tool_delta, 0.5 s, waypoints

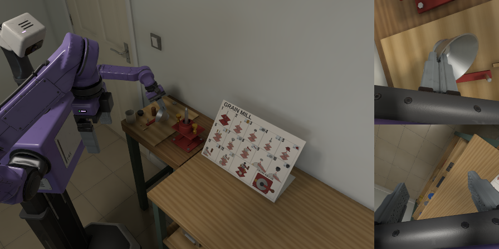R -217 483 525, 0 100 0, 7 0 100, 94. L -132 968 1250, 42 89 -18, -87 34 -35, 4. Base. Camera 1085, 0 66 75, 100 1 0

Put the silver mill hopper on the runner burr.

R499500500 L540481458496477432496 B500500500
